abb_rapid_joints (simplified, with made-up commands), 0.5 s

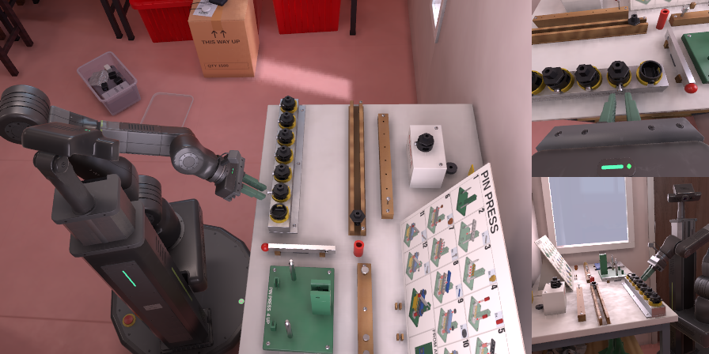R joints 89 -11 124 -24 24 31, -34 -345 48, -16 -69 -70, -98 22 0, 16. Torso joints 177. Base. Camera -758 -384 1155, 57 1 -82, -13 -99 -11
MoveAbsJ [89.4,-11.0,124.4,-24.1,24.1,31.5], v10, fine, tool0;
g_MoveTo 15.9;
Set_torso [177.4];
Set_base [0.0,0.0,0.0];

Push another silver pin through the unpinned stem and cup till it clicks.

MoveAbsJ [89.8,-10.3,124.0,-23.9,23.6,31.1], v10, fine, tool0;
g_MoveTo 0.0;
